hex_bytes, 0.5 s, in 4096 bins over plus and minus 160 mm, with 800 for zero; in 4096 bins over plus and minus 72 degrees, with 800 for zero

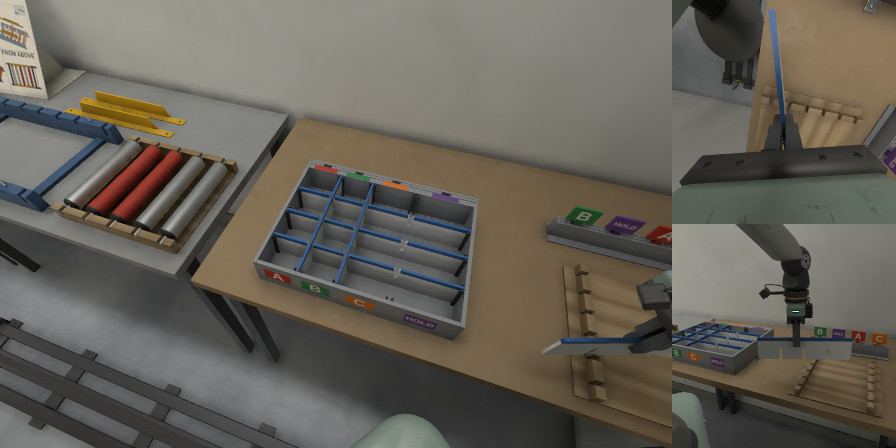R 445 486 145, 1 100 0, 0 0 100, 4. Base. Camera 635, 0 80 60, 100 0 0

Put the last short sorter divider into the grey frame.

C7EB3F7FD7F67FE5A5FFE800800800
